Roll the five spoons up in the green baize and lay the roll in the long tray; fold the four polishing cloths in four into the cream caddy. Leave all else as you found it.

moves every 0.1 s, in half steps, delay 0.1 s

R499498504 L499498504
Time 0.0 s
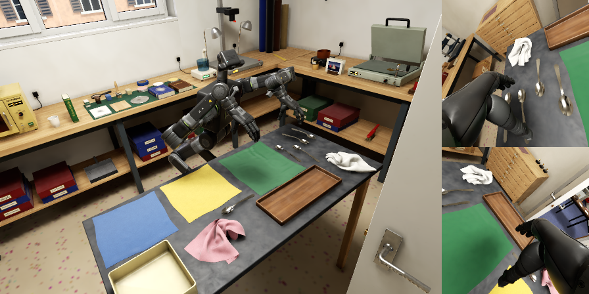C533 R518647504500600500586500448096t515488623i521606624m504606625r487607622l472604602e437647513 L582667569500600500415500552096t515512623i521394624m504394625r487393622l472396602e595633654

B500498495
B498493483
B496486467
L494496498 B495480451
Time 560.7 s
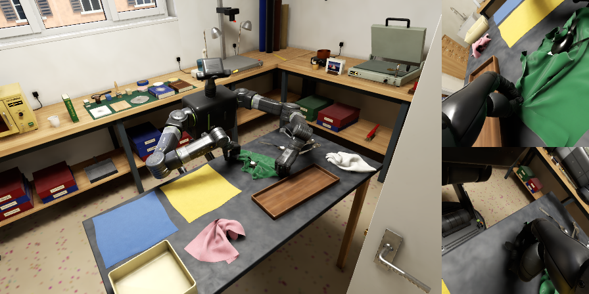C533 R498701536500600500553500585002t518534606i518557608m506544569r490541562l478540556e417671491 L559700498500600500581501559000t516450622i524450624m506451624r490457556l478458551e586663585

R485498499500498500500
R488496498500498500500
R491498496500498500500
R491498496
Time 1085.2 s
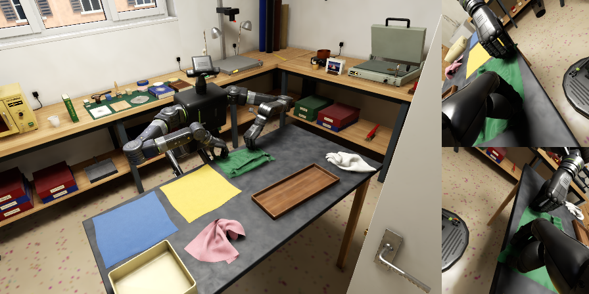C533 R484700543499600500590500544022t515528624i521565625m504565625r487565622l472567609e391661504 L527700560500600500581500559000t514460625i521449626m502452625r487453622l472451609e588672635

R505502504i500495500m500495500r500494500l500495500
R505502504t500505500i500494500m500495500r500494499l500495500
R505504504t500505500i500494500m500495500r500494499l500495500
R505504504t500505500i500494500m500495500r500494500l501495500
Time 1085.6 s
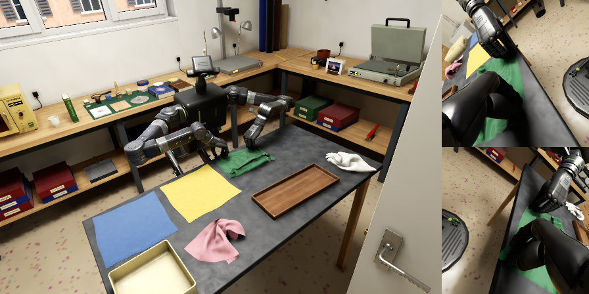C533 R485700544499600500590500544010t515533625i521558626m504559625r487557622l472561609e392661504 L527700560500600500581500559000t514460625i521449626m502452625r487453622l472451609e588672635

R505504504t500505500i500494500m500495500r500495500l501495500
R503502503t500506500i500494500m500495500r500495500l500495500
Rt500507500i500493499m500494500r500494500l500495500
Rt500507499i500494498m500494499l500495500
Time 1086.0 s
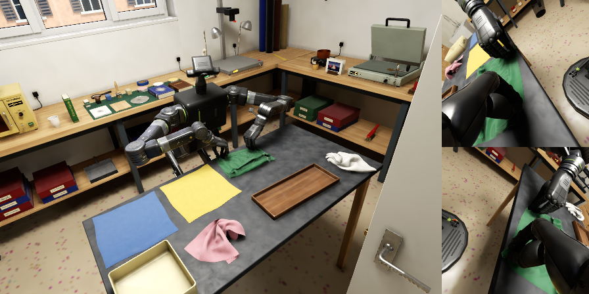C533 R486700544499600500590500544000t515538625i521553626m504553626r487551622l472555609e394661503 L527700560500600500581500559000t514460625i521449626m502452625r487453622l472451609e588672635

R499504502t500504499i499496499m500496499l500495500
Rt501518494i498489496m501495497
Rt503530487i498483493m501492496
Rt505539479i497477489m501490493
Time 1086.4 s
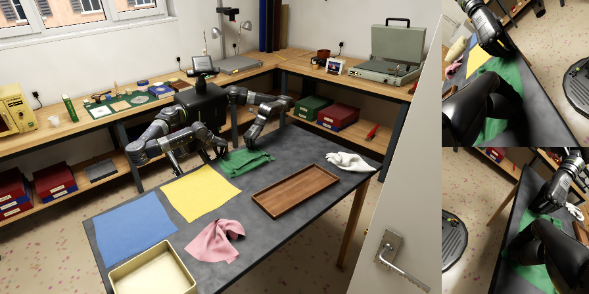C533 R486700544500600500590500544000t514538626i521551626m504551626r487547622l472549609e394661503 L527700560500600500581500559000t514460625i521449626m502452625r487453622l472451609e588672635

Rm501489494
Rt507538480
hold
hold
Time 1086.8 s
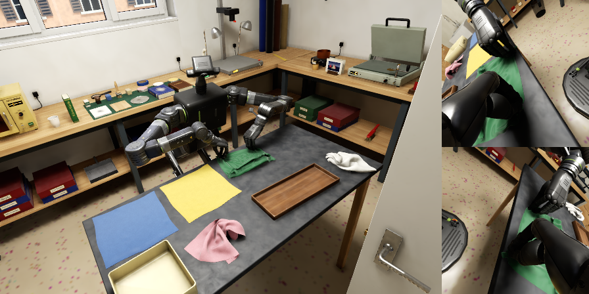C533 R486700544500600500590500544000t515540625i522550625m506552626r487547622l472549609e394661503 L527700560500600500581500559000t514460625i521449626m502452625r487453622l472451609e588672635

Rt505538480 L499502502
R499500502 L499498502
R499494502 L499494502
R499490502 L500490500
R499484502 L502484501
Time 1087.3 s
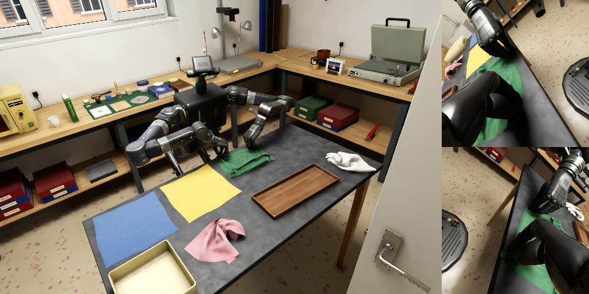C533 R486700544499600500590501544000t515540625i522549625m506552626r487547622l472549609e394661503 L527700560500600501581500559000t514460625i521449626m502452625r487453622l472451609e588672635

R500482500 L502482501
R500480500i497483491 L500480500
R500482500 L500482500
R500484500 L501482498498500499500
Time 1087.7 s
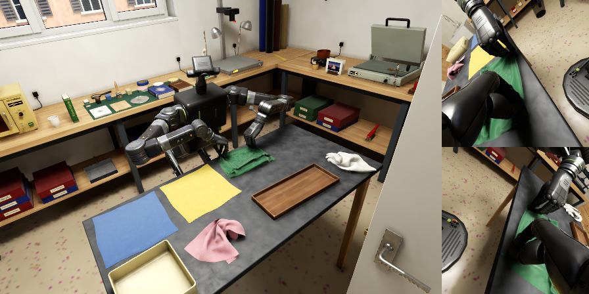C533 R486696544499600500590500544000t514544624i522547625m505553626r487547622l472549609e394660503 L528696560500600501581500559000t514460625i521449626m502452625r487453622l472451609e588670634

R501486498 L500486500
R500488500 L500488500
R500492500
hold
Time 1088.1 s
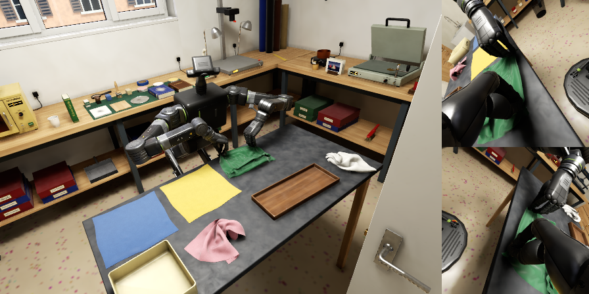C533 R486694544499600500590501544000t514544624i521547625m505553626r487547622l472549609e395659503 L528694560500600500581500559000t514460625i521449626m502452625r487453622l472451609e588669634

L499498502
R499498502
hold
hold
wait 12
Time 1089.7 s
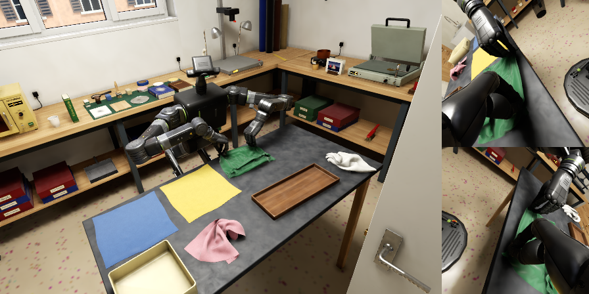C533 R486694544499600500590501544000t514544624i521547625m505553626r487547622l472549609e395659503 L528694560500600500581500559000t514459624i521449626m502452625r487453622l472451609e588669634

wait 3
R500494500 L500496500
R501490498 L501492498
R505482493 L503488497
R506474489500498500500 L505484493500502500500
R509466486 L505480491
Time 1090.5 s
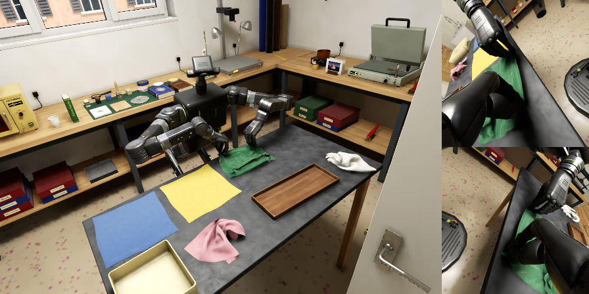C533 R487692542499600500590500544000t514544624i521547625m505553626r487547622l472549609e395658503 L528693559500600500581500559000t514459624i521449626m502452625r487453622l472451609e588669633

R511462483 L506476489500504500500
R511460483 L506476489
R509460482500498500500 L506476489
R511460483 L507476488500502500500
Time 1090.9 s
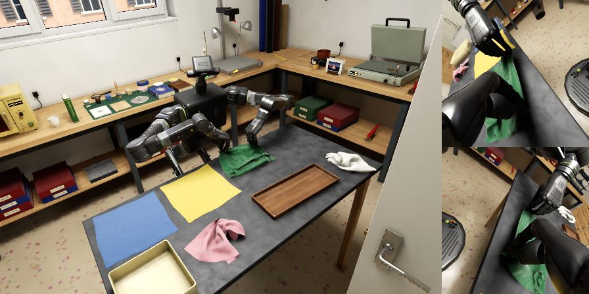C533 R489685539499600500589500545000t514544624i521547625m505553626r487547622l472549609e398655502 L530689557500600500582500557000t514459624i521449626m502452625r487453622l472451609e588667630

R511464481 L508476486500504500500
R514466480 L511476483
R515468476 L513476482500504500500
R518470475500498500500e520484497 L514476480
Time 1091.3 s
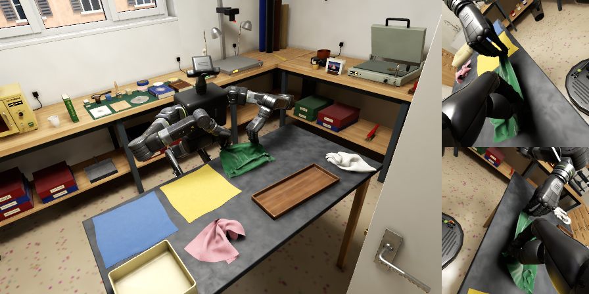C533 R492678534500600500589500545000t514544624i521547625m505553626r487547622l472549609e401653501 L532684553500600500583500555000t514459624i521449626m502452625r487453622l472451609e587665626

R521472474 L514476480498504499500
R521472474 L515478478
R519472473 L515478478500504500500
R519474473498498499500 L515478478500504500500
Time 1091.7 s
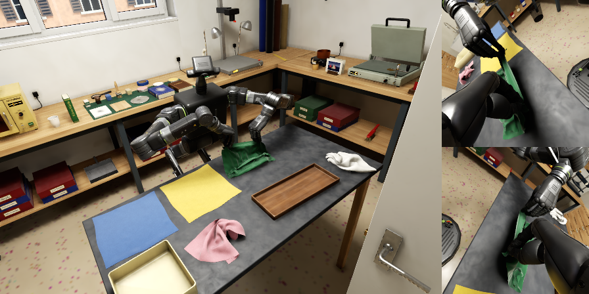C533 R495673530499600501589500546000t514544624i521547625m505553626r487547622l472549609e404651501 L534681549500600500584500554000t514459624i521449626m502452625r487453622l472451609e587664623

R519476471 L515478478500504500500
R521480472 L515482476
R521482472 L517484477501504498500
R519486473500498500500 L517486477e494486483
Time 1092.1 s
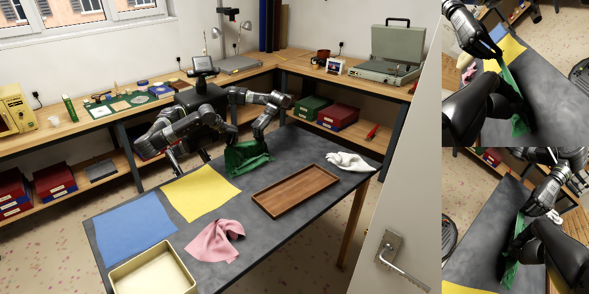C533 R499669524499600500588500547000t514544624i521547625m505553627r487547622l472549609e409650500 L537677544500600500586500552000t514459624i521449626m502452625r487453622l472451609e585662619

R519486471 L517488477498502499500e494486483
R519488471 L515488476498502499500
R519488471 L515490478
R518490475 L514490480500502500500
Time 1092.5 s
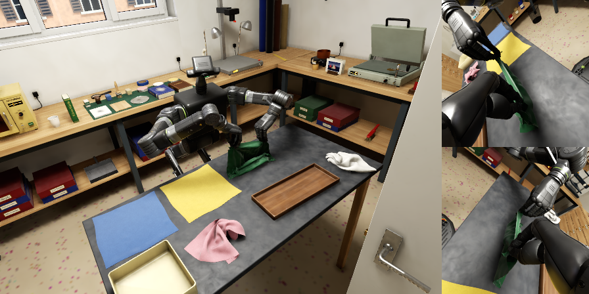C533 R503667518499600500588500548000t514544624i521547625m505553627r487547622l472549609e413649500 L541675539500600500587500550000t514459624i521449626m502452625r487453622l472451609e584659615

R515490478498498499500 L513492483500502500500
R510492485 L509492488
R507494492 L505492493
R503496497 L503494497
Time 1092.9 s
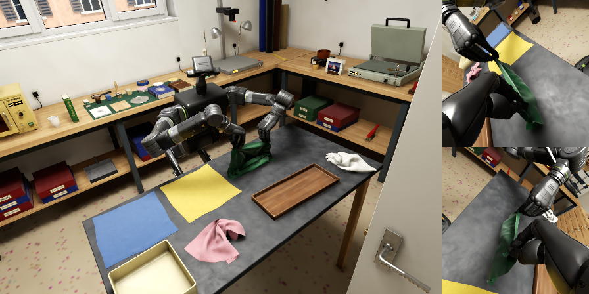C533 R507665512499600500587501549000t514544624i521547625m505553627r487547622l472549609e417648500 L544673535500600500587500549000t514459624i521449626m502452625r487453622l472451609e582658611

R500496500
hold
hold
hold
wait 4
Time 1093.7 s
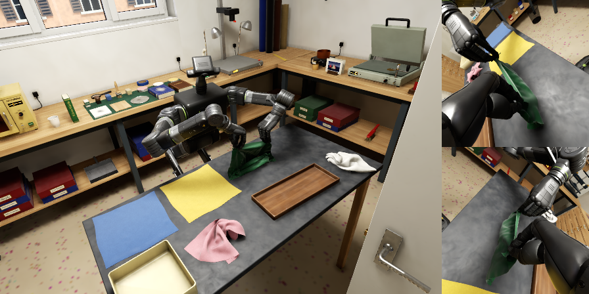C533 R507665512500600500587501549000t514544624i521547625m505553627r487547622l472549609e417648500 L544673535500600500587500549000t514459624i521449626m502452625r487453622l472451609e582658611

hold
hold
hold
hold
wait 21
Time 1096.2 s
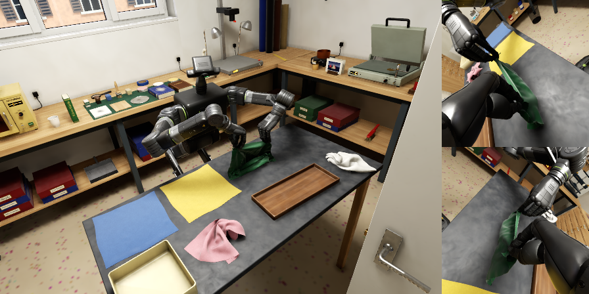C533 R507665512500600500587501549000t514544624i521547625m505553627r487547622l472549609e417648500 L544673535500600500587500549000t514459624i521449626m502452625r487453622l472451609e582658611

hold
hold
hold
hold
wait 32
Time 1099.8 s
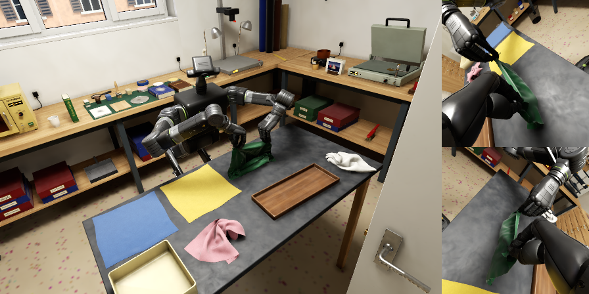C533 R507665512500600500587501549000t514544624i521547625m505553627r487547622l472549609e417648500 L544673535500600500587500549000t514459624i521449626m502452625r487453622l472451609e582658611

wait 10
R501500498 L500498500
R504500495 L501500498
R509504488e506498500 L505502493
R513506483e513496500 L508502490
R517506478 L511504487
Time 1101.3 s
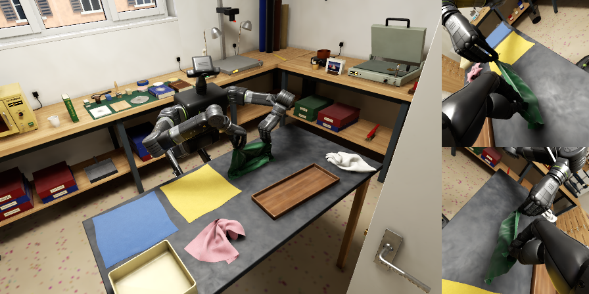C533 R508666510499600500587501549000t514544624i521547625m505553627r487547622l472549609e418648500 L545674533500600500587500549000t514459624i521449626m502452625r487453622l472451609e582658610

R521506474 L512504485
R519510471 L513504483
R519510471 L511504483
R519510473 L511504483
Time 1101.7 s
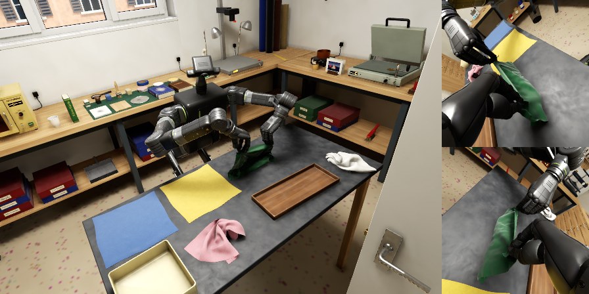C533 R512667505499600500587501549000t514544624i521547625m505553627r487547622l472549609e421648500 L547675530500600500587500549000t514459624i521449626m502452625r487453622l472451609e581658608

R519510473 L512504485
R518514475 L512506485
R517516477 L511508487
R514518480 L509512486
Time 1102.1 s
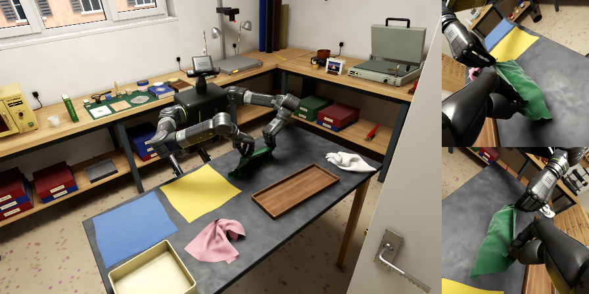C533 R515670500499600500587501549000t514544624i521547625m505553627r487547622l472549609e426649500 L549676527500600500587500549000t514459624i521449626m502452625r487453622l472451609e579658606

R513520482 L509514488
R511522483 L509514488
R513522483t506533482 L509514488
R513522483 L509514488
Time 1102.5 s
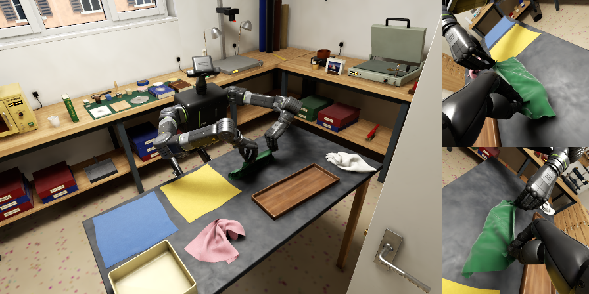C533 R519675495499600500587501549000t514544624i521547625m505554627r487547622l472549609e430652500 L552679524500600500587500549000t514459624i521449626m502452625r487453622l472451609e578659604

R513522483 L508516490
R511524483 L508516490
R511524483e516504502 L509514488
R511522483 L509514488
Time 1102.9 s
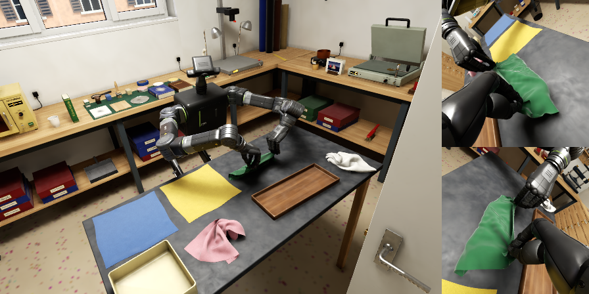C533 R521679492499600500587501549000t514544624i521547625m505554627r487547622l472549609e432654501 L553682521500600500587500549000t514459624i521449626m502452625r487453622l472451609e577660603

R510520485 L508516490
R509524488 L505518493
R508524490 L505518493
R507524492 L505518493
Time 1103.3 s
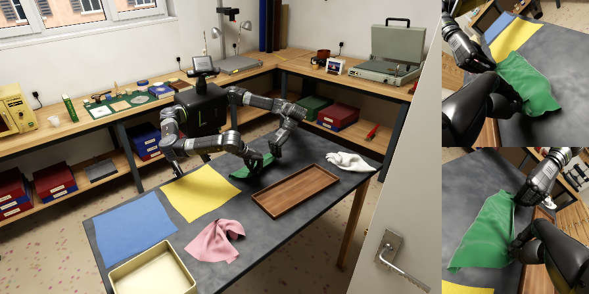C533 R523684488499600500587501549000t513544624i521547625m505554627r487547622l472549609e434655501 L555686519500600500587500549000t514459624i521449626m502452625r487453622l472451609e576661601

R505524493 L504518495
R505526493500498500500 L504520495
R505524491 L504520495e496502494
R507524492 L504518495
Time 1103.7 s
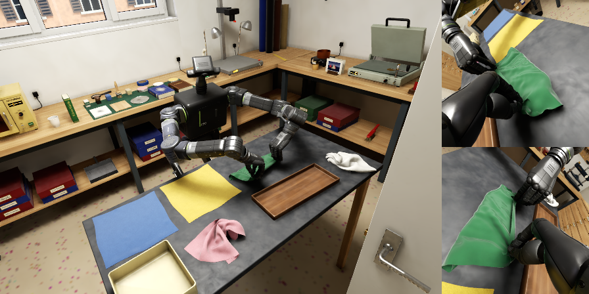C533 R525690486499600500587501549000t513544624i521547625m505554627r487547622l472549609e437658501 L556691517500600500587500549000t514459624i521449626m502452625r487453622l472451609e575663600

R507524494 L504516495
R504522495 L504516495
R504518495 L503514497
R501512496 L501510498
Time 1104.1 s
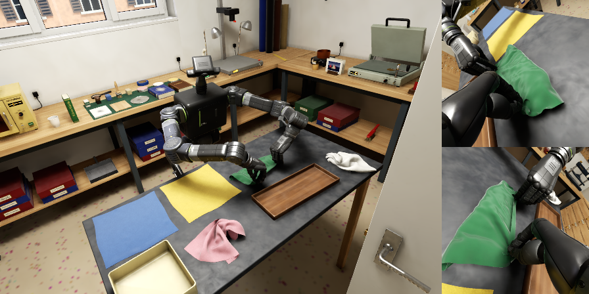C533 R526695484499600500587501550000t513544624i521547625m505554627r487547622l472549609e438660502 L557694516500600500587500549000t514459624i521449626m502452625r487453622l472451609e574664599

R501508498 L500506500
L500502500
hold
hold
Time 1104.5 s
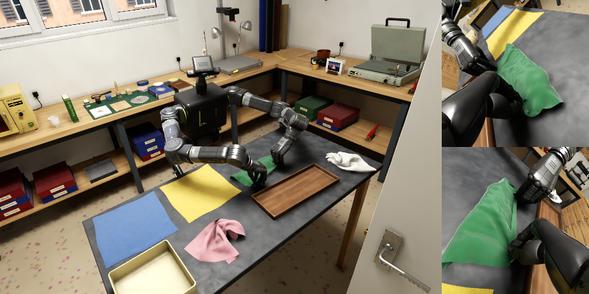C533 R526697484499600500587501550000t513544624i521547625m505554627r487547622l472549609e439661502 L557696515500600500587500549000t514459624i521449626m502452625r487453622l472451609e574664599

R499496502500498500500
hold
hold
hold
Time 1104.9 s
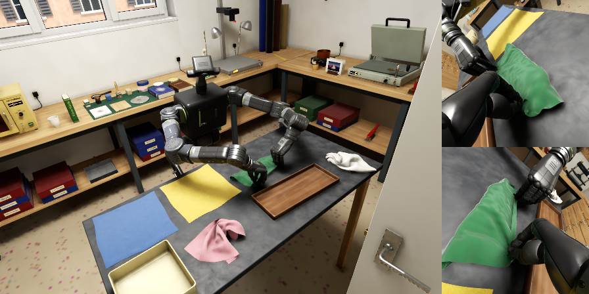C533 R526697484499600500586501550000t513544624i521547625m505554627r487547622l472549609e439661502 L557696515500600500587500549000t514459624i521449626m502452625r487453622l472451609e574664599

R499500502 L499500502
R499502502 L499504502
R499504502 L499508502
R499506502 L499510502
R499506502 L499508502
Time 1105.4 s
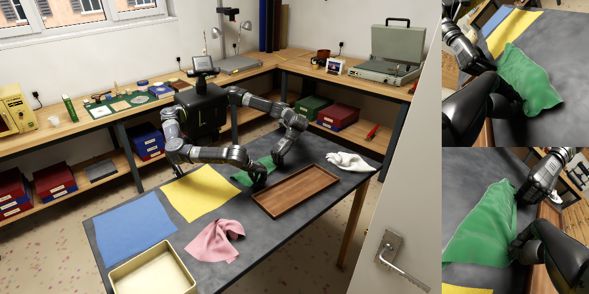C533 R526698484499600500586501550000t513544624i521547625m505554627r487547622l472549609e439661502 L557697515500600500587500549000t514459624i521449626m502452625r487453622l472451609e574665599

L499506502
R499500502
hold
hold
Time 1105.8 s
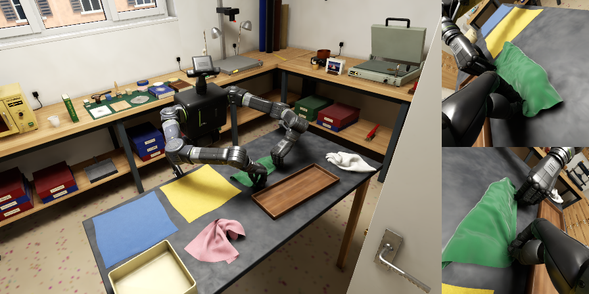C533 R527699484499600500586501550000t513544624i521547625m505554627r487547622l472549609e439661502 L557699515500600500587500549000t514459624i521449626m502452625r487453622l472451609e574666599

hold
Rt505529485i498485493m499489494r500502500l500502500 Lt505469484i498520491m503507496r500499500l500498500
Rt503511494i499499499m499499497r500508500l499507501 Lt503487493i499506497m502498498r500491500l499493501
Rt502489500i500514501m499511499r500518500l499517501 Lt501508499i500488501m500487500r499484500l499483501
Rt503480501i501518500m501513499r499519500l500516500 Lt500516500i500484500m500484500r500482500l500483500
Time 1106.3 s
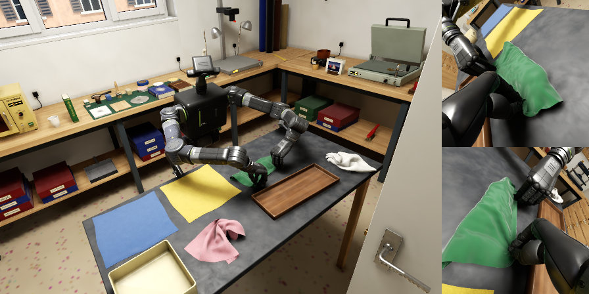C533 R527699483499600500586501550000t512545623i521549625m503556626r487551622l471553610e439662502 L557699515500600500587500549000t515459624i521447626m504449625r487448622l472447610e574666599

Rt503477501i500519500m500514499r500514500 Lt500519501i500480500m501483500r501488500
Rt501487501i500512500m500507500r500507500l501507499 Lt500513501i500490498r501492500l501493499
Rm500502500r501503500l501505500 Lt500504500i500498499m500495500l501495500
Ri500501500
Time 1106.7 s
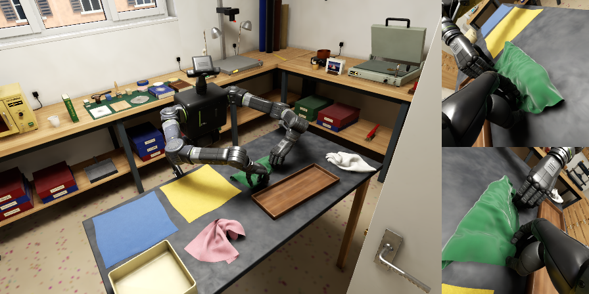C533 R527699483499600500586501550029t515524624i521568625m504569625r487568622l472568609e439662502 L557699515500600500587500549030t515476624i521430625m505432625r488432622l472431609e574666599

Rt500501500
Lm500501500
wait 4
R497496501 L499496502
R497494501 L501494503
R497488501500502500500 L500488504
